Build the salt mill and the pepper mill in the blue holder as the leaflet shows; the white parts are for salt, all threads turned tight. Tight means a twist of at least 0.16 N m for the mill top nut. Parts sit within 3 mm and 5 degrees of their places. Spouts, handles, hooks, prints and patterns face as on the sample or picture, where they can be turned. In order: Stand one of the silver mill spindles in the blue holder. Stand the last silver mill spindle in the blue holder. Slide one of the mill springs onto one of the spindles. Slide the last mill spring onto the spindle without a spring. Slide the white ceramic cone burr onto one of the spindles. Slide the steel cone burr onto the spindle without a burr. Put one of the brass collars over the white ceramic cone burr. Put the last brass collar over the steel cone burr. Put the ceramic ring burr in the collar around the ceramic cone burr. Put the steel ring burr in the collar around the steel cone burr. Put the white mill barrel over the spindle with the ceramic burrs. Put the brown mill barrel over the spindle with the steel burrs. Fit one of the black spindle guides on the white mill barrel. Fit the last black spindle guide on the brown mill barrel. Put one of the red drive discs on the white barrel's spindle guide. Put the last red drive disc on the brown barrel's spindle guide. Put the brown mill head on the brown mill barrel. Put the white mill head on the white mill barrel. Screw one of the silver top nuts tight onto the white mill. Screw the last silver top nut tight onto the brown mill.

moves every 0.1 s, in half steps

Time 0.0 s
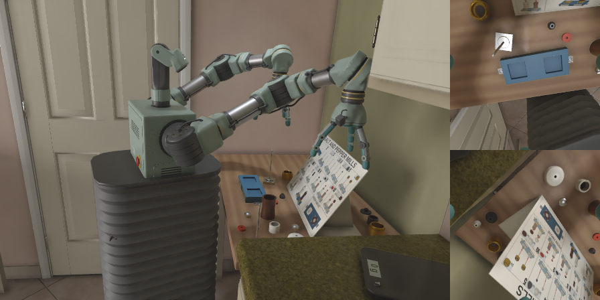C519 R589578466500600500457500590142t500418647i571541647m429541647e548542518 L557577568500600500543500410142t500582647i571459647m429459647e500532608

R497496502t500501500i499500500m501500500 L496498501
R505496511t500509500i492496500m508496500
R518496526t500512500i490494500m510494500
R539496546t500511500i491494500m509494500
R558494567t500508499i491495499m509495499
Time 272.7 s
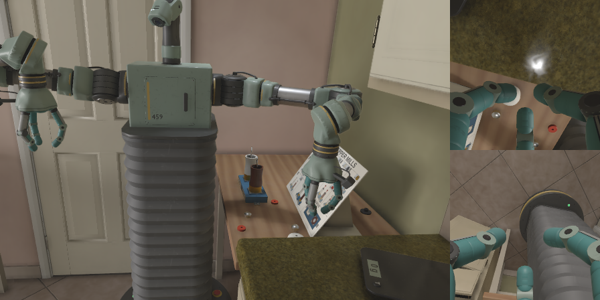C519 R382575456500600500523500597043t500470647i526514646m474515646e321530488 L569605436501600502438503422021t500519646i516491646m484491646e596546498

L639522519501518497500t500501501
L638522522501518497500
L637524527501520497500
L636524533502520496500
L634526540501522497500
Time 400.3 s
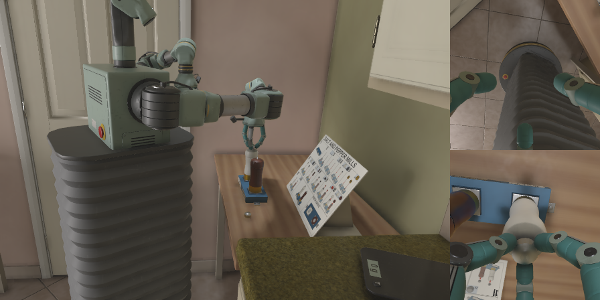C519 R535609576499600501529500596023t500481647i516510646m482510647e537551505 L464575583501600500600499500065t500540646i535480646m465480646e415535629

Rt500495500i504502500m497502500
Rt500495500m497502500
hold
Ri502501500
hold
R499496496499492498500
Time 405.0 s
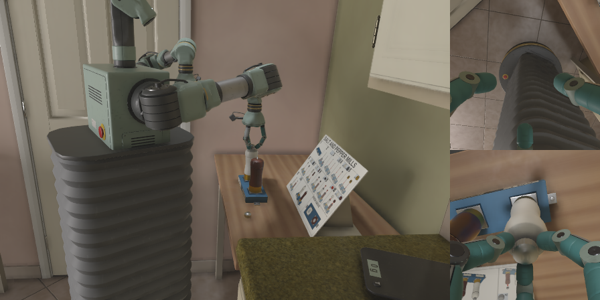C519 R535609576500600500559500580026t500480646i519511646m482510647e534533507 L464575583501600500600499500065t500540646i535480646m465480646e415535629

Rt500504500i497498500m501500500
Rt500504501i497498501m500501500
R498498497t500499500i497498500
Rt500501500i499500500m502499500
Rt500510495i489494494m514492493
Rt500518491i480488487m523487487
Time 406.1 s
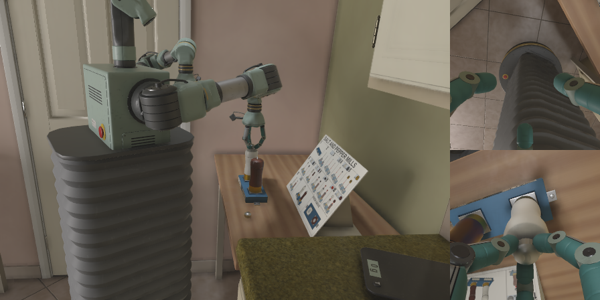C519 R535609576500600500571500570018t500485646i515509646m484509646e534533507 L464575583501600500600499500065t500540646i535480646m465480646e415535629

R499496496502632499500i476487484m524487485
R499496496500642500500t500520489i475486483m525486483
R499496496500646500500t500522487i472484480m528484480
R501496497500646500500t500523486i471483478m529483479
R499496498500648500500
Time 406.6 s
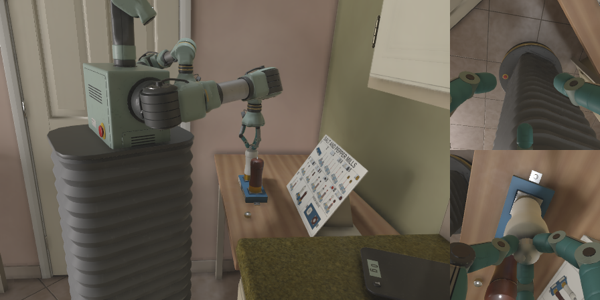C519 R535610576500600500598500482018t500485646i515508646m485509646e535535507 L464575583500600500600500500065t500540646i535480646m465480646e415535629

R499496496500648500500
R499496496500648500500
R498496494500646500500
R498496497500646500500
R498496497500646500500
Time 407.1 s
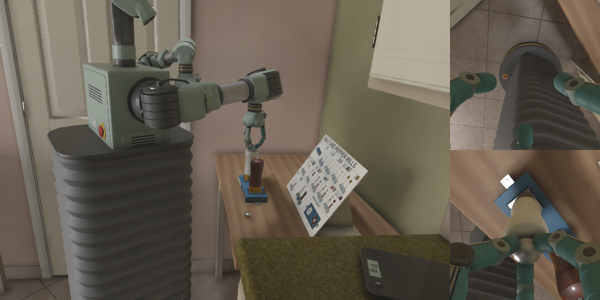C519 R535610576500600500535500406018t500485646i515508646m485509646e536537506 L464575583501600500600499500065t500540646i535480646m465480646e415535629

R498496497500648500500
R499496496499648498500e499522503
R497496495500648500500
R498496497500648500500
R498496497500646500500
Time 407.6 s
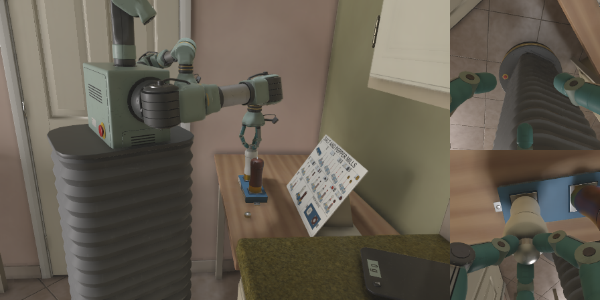C519 R535610576500600500438500422018t500485645i515508646m485509646e536540506 L464575583501600500600499500065t500540646i535480646m465480646e415535629

R499496496500646500500
R499496496500646500500
R499496496500648500500
R498496497500648500500
R498496497500648500500t501523487i470484478m529484480
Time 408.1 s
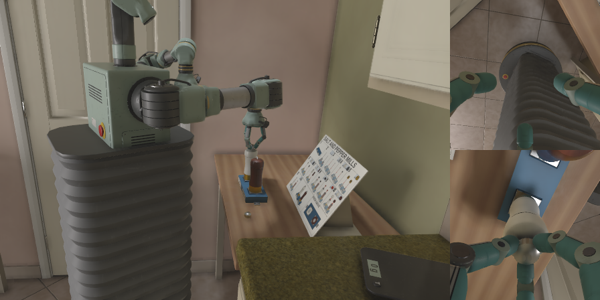C519 R535610576500600500401500513018t500485645i516508646m485509646e537543505 L464575583500600500600500500065t500540646i535480646m465480646e415535629

R498496497500648500500
R499496496500646500500
R499496496500646500500
R499496496500646500500
R498496497500648500500
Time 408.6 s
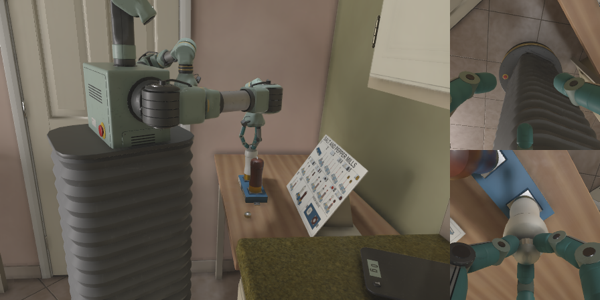C519 R535610576500600500460500592018t500485646i515509646m485510646e537547505 L464575583501600500600499500065t500540646i535480646m465480646e415535629

R498496497500640500500
R498496497500602500500
R499496496500558500500
hold
hold
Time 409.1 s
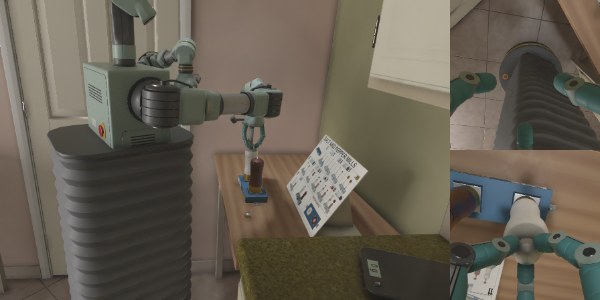C519 R535610576500600500524500597018t500485646i515509646m485510646e537550505 L464575583501600500600499500065t500540646i535480646m465480646e415535629

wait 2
Rt501512494i483491491m516491491
Rt500500499i499500500m501500500
Rt500499500i501501500m499501500
R498496497t500498500i502501500m498501500
Rt500497500i503502500m498501500
Rt500494500i504502500m496502500
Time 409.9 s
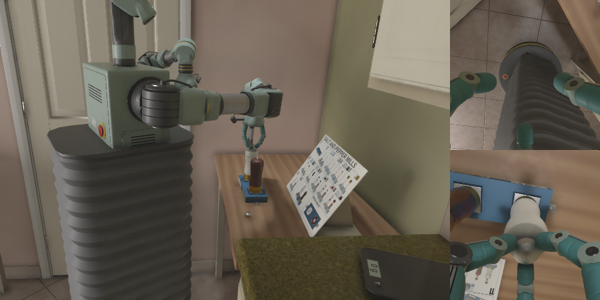C519 R535609576500600500525500597024t500482646i518510646m482511647e537550505 L464575583501600500600499500065t500540646i535480646m465480646e415535629

Rt500493500i503502500m496502500
Rm497501500
Rt500498500m499500500
hold
R499498496502492499500
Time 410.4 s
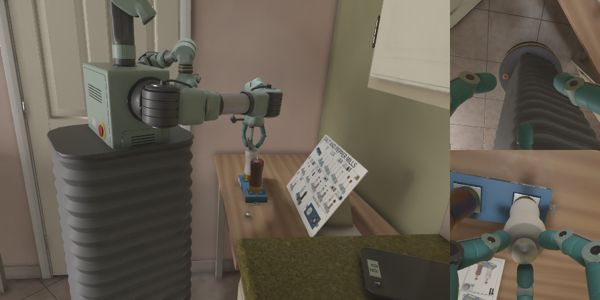C519 R535609576500600500524500597033t500475646i521512646m478513647e537550505 L464575583501600500600499500065t500540646i535480646m465480646e415535629

R499498496502478499500
R499498496503448501500
R498498497501410502500
R498498497501380502500
R498496497500362500500
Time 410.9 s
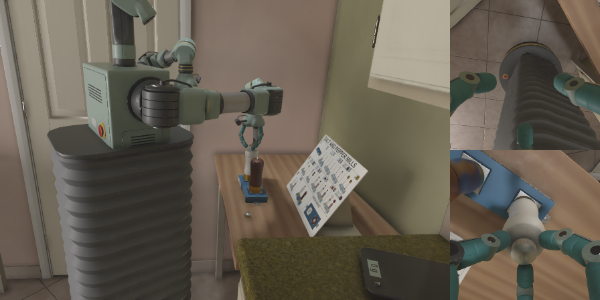C519 R535610576500600500474499596033t500475646i521512646m478513647e537548505 L464575583501600500600499500065t500540646i535480646m465480646e415535629

R499496496502356499500
R499496496502354499500
R501496497500354500500
R499498496500354500500e493492512
R498498497500354500500
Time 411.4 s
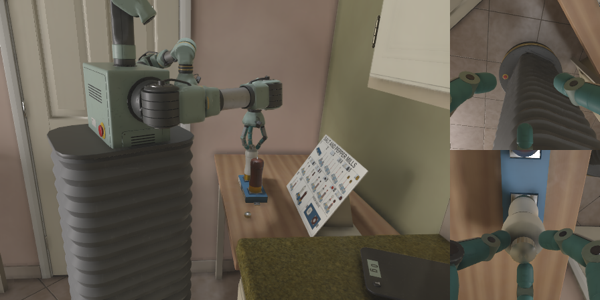C519 R535609576499600500404500528033t500475646i521512646m478513647e537543505 L464575583501600500600499500065t500540646i535480646m465480646e415535629

R498498497500354500500
R498498497500352500500
R499496496500352500500
R501496497501352502500
R499496498501354502500
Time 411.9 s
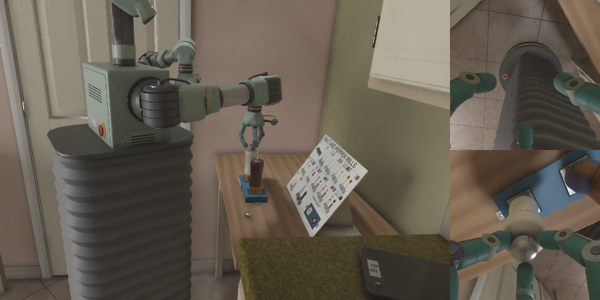C519 R535609576499600499427499432033t500475646i521512646m478513647e536540506 L464575583501600500600499500065t500540646i535480646m465480646e415535629

R498498497501354502500
R498498497502354499500
R499496496502352499500
R499496496502352499500
R499498496500352500500
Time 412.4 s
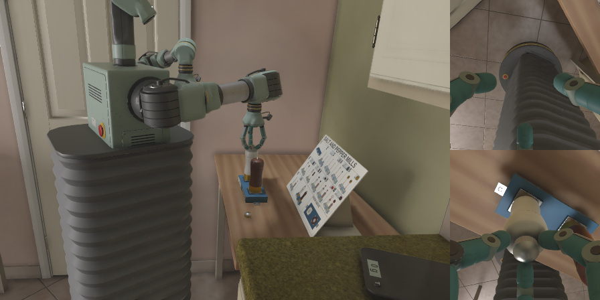C519 R535610576500600499520499402033t500475646i521512646m478513647e536537507 L464575583501600500600499500065t500540646i535480646m465480646e415535629

R498498497500354500500
R499498496500354500500
R499496496500354500500
R499496496500354500500
R499496496500354500500
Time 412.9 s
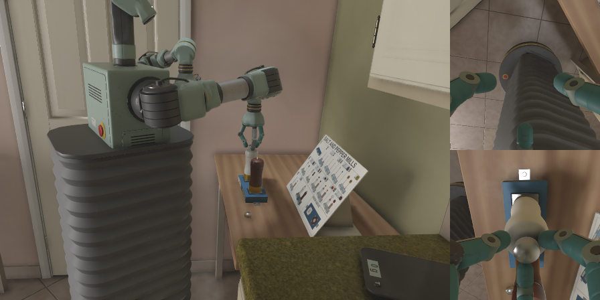C519 R535610576501600500594499466033t500475646i521512646m478513647e535535507 L464575583501600500600499500065t500540646i535480646m465480646e415535629

R498496497501352502500
R499498496500352500500
R499498496500352500500
R501498497500354500500
R498498497500378500500
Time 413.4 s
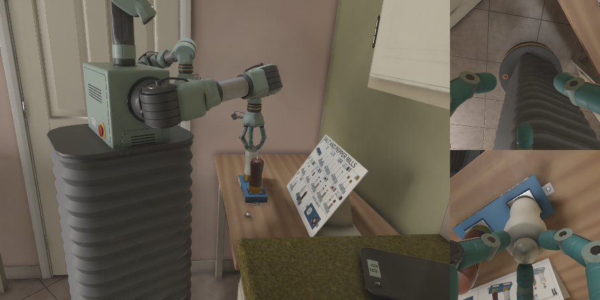C519 R535609576501600500577499563033t500475646i521512646m478513647e535533507 L464575583501600500600499500065t500540646i535480646m465480646e415535629

R498498497500422500500
hold
hold
hold
hold
Rt500503500i497498500m504498500
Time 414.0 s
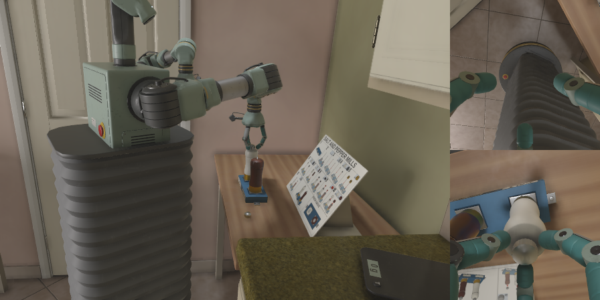C519 R535610576501600500560499580033t500475646i521512646m478513647e535533507 L464575583501600500600499500065t500540646i535480646m465480646e415535629

Rt500504500i496498500m504497500
Rm504497500
Rt500504500i496498500m505497500
Rt500504501i496498501m505497500
Ri496498500m500500499
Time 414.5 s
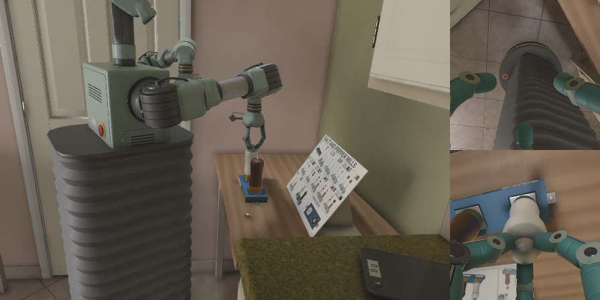C519 R535610576501600500560499580022t500481646i516510647m483510647e535533507 L464575583501600500600499500065t500540646i535480646m465480646e415535629

Rt500504500i500500499
Rt500508496i488493493m514492493
Rt500515491i479488487m524486486
Rt500516491i477487486m526485485
R499496496500502500500m524486486
R499496496500514500500i478490487
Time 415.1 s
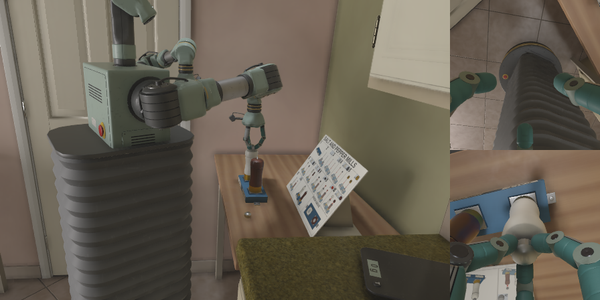C519 R535610576501600500560499580018t500483646i514507646m484509646e535533507 L464575583500600500600500500065t500540646i535480646m465480646e415535629

R499496496499534503500
R498496497499570503500e498514501
R498496497499606503500
R499496496500630500500
R499496496500642500500t500517491i477490486m525485484
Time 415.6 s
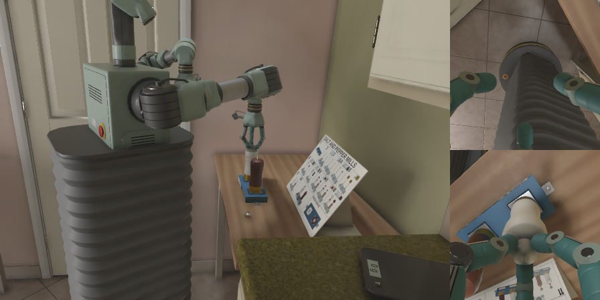C519 R535610576500600500591500541018t500483646i514507646m484509646e535534507 L464575583500600500600500500065t500540646i535480646m465480646e415535629

R499496496500646500500t500519489i474488483m528484481
R498496497500646500500t500522487i472487480m531482478
R499496496500646500500t500523486i470486479m532482476
R498496497500646500500
R498496497500648500500m532482477e502520499
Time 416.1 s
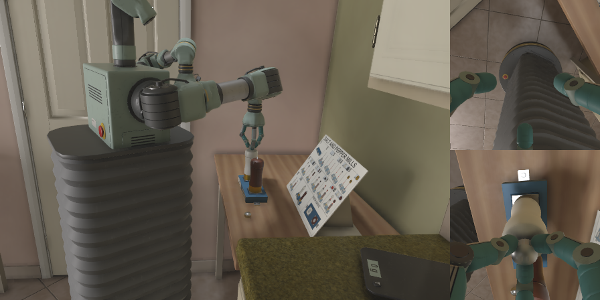C519 R535610576500600500583500444017t500484645i514507645m484509646e535535507 L464575583501600500600499500065t500540646i535480646m465480646e415535629

R498496497500648500500
R499496496500648500500
R499496496502646499500
R499496496502646499500
R498496497500646500500
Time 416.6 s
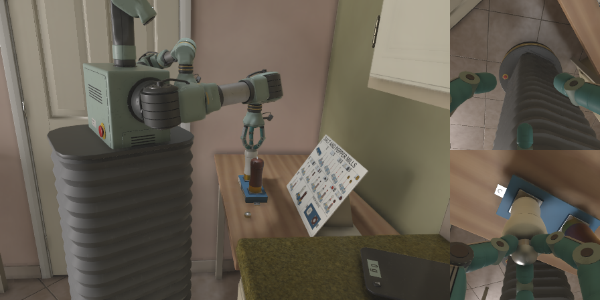C519 R535610576500600500494500400017t500484645i514507645m484509646e536538506 L464575583501600500600499500065t500540646i535480646m465480646e415535629

R498496497500648500500
R498496497500648500500i470487480m531482477
R498496497500646500500
R499496496500646500500
R499496496500646500500
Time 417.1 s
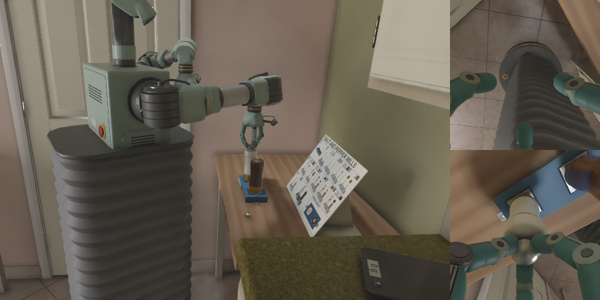C519 R535610576500600500412500453017t500484645i514508646m484509646e536541506 L464575583501600500600499500065t500540646i535480646m465480646e415535629

R499496496500648500500
R498496497499648498500
R498496497500648500500
R498496497500646500500e499526506
R499496496500646500500
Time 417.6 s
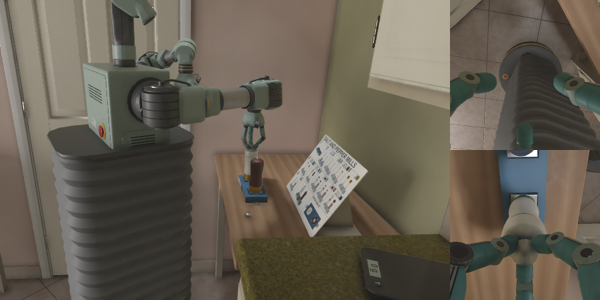C519 R535610576500600500414500552017t500484645i514508646m484509646e537544506 L464575583501600500600499500065t500540646i535480646m465480646e415535629

R499496496500646500500
R499494496500646500500i470488479
R499494496500648500500
R498494497500640500500
R498496497498602501500
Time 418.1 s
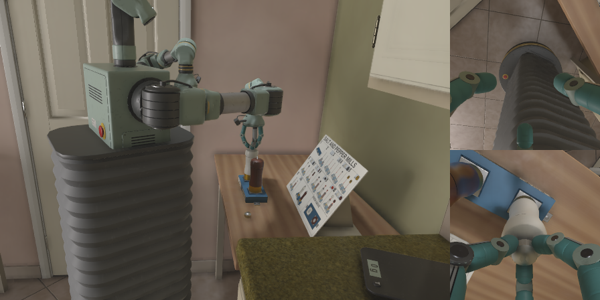C519 R535610576500600500499500600017t500484645i513508646m484509646e537549505 L464575583500600500600500500065t500540646i535480646m465480646e415535629

hold
R499494496500522500500t499520489i473489483m530484480
Rt499515492i479492487m525487485
Rt499515492
Rt499515492i478492488m526487484
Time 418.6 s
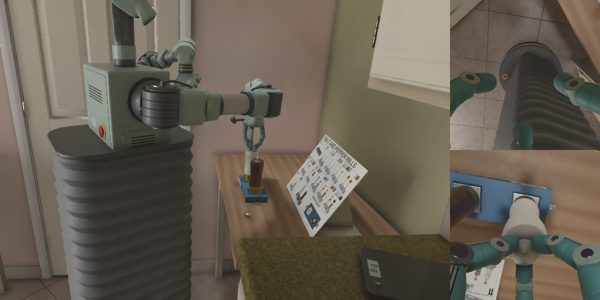C519 R535610576500600500524500597018t500484645i513509646m484509647e537550505 L464575583501600500600499500065t500540646i535480646m465480646e415535629

Rt499515492
hold
hold
R498492494
hold
hold
R498494494
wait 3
Rt499509495i486495493m517492491
Rt500502499i498499499m503498499
Rt500499500i501501500m499501500
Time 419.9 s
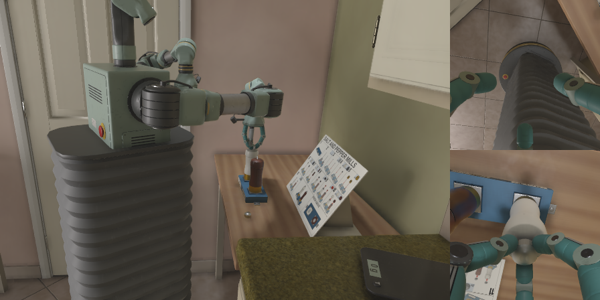C519 R535609576500600500524500597019t500483646i514509646m483509647e537549505 L464575583501600500600499500065t500540646i535480646m465480646e415535629

Rt500498500i502501500m498501500
Rt500497500i502502500m498501500
Rt500495500i505503499m496502499
Rt500495501i505503500m497502500
Ri504502500
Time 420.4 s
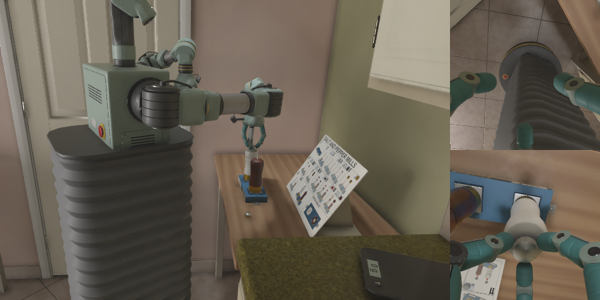C519 R535609576500600500524500597030t500478646i519512646m479512647e537549505 L463575583501600500600499500065t500540646i535480646m465480646e415535629

Rm500501500
Rt500499500i501500500
R498498497500494500500t500499500
R498500497500482500500
R498502497500456500500
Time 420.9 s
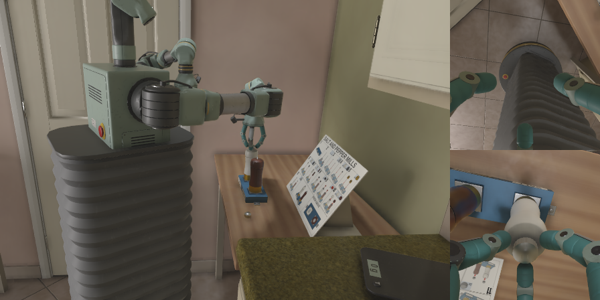C519 R535609576500600500519500598033t500476647i521513646m479512647e537549505 L464575583501600500600499500065t500540646i535480646m465480646e415535629

R501500497500418500500
R501498497500386500500
R501498497500364500500
R498498497501356502500
R499498496501354502500
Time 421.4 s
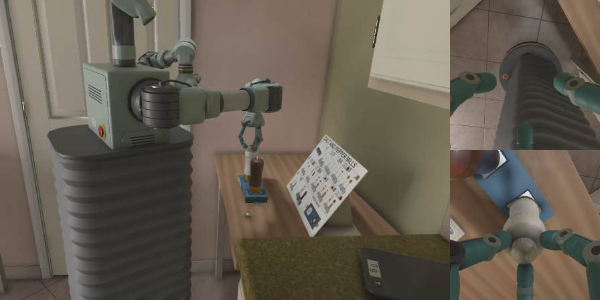C519 R535610576500600499440500580033t500476647i521513646m479512647e537546505 L464575583501600500600499500065t500540646i535480646m465480646e415535629

R499498496501354502500
R499496496502354499500
R498496497502354499500
R498496497502352499500
R498496497500352500500
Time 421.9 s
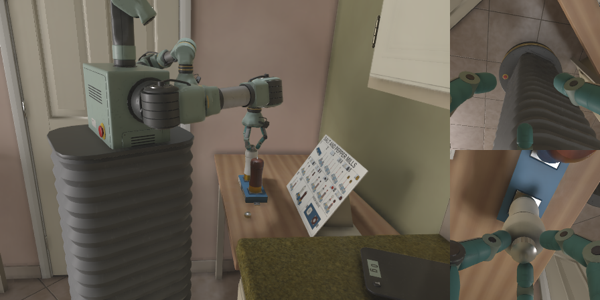C519 R535610576500600500400500491033t500476647i521513646m479512647e537542505 L464575583501600500600499500065t500540646i535480646m465480646e415535629

R499496496500352500500
R499498496500354500500
R499498496500354500500
R498498497500354500500
R498498497500352500500
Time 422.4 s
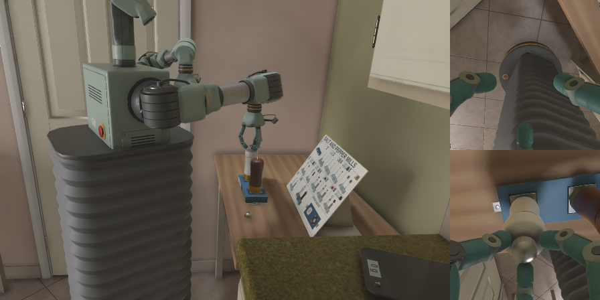C519 R535610576500600500456500410033t500476647i521513646m479512647e536538506 L464575583501600500600499500065t500540646i535480646m465480646e415535629

R498498497500352500500
R501496497501352502500e496500505
R499496496501354502500
R499496496501354502500
R499498496500354500500
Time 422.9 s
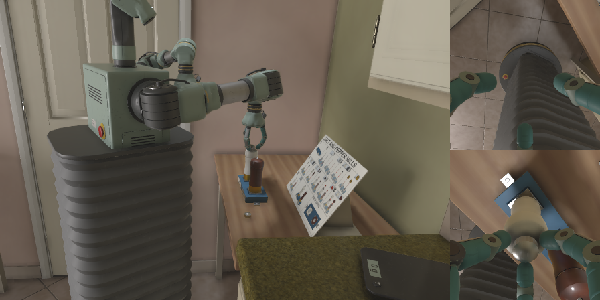C519 R535610576500600500555500416033t500476647i521513646m479512647e536537506 L464575583501600500600499500065t500540646i535480646m465480646e415535629

R499498496502354499500
R498498497502354499500
R498498497500352500500
R501496497500352500500
R501496497500352500500
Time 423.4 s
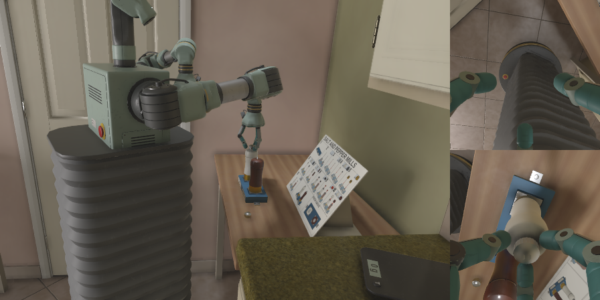C519 R535610576500600500600500504033t500476647i521513646m479512647e535535507 L464575583501600500600499500065t500540646i535480646m465480646e415535629

R499496496500354500500
R499498496500354500500
R498498497501370502500
R499498496500412500500
hold
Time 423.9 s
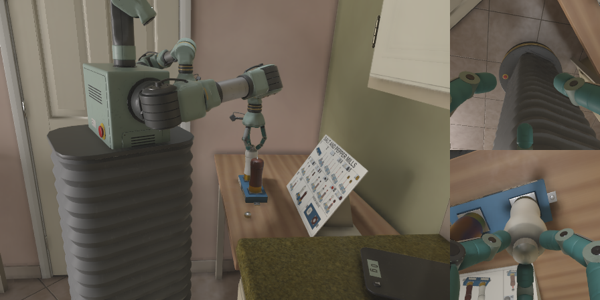C519 R535610576500600500562500578033t500476647i521513646m479512647e535533507 L464575583501600500600499500065t500540646i535480646m465480646e415535629

R499496496500484500500
hold
hold
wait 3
R498500497
hold
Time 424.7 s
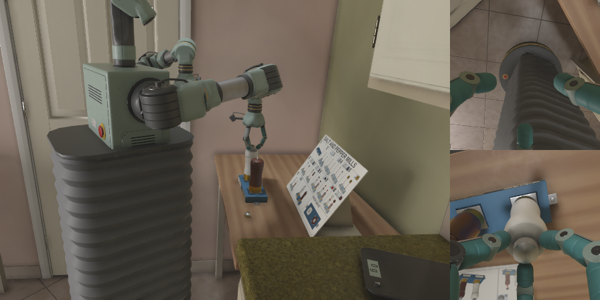C519 R535610576500600500559500581033t500476647i521513646m479512647e535533507 L464575583501600500600499500065t500540646i535480646m465480646e415535629

hold
hold
R499498496t500502500i499499500m503498500
Rt500505500i496497500m505497500
hold
Rt500505500i496497500m505497500
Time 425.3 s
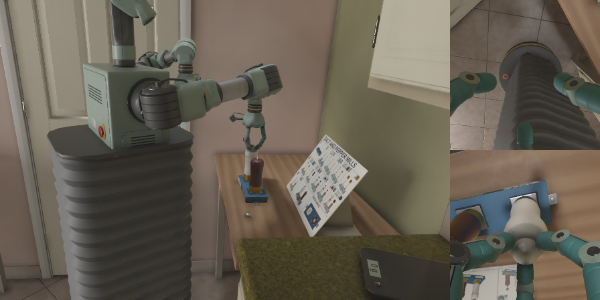C519 R535610576500600500559500581025t500480647i518511646m482510647e535533507 L464575583501600500600499500065t500540646i535480646m465480646e415535629

Rt500505500i496498500m501499499
Rt500505500i496498500
Rt500502499i497498499m505497498
Rt500511494i486491492m518489491
Rt500517490i478487485m526485484
R499498498500512500500m524487486
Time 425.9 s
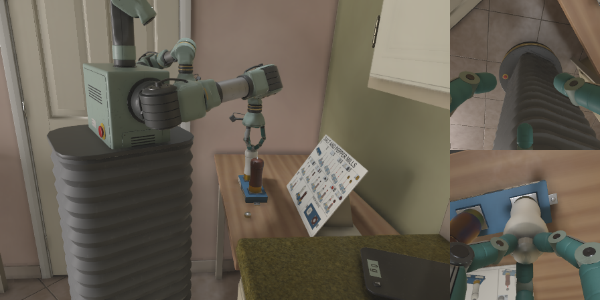C519 R535610576500600500559500581018t500484646i516509646m485508646e535533507 L464575583501600500600499500065t500540646i535480646m465480646e415535629

R499496498500528500500m522488486
R498496497500562500500
R498496497502594499500
R499496496502620499500
R499496496500632500500t500517491i477487485m523488485
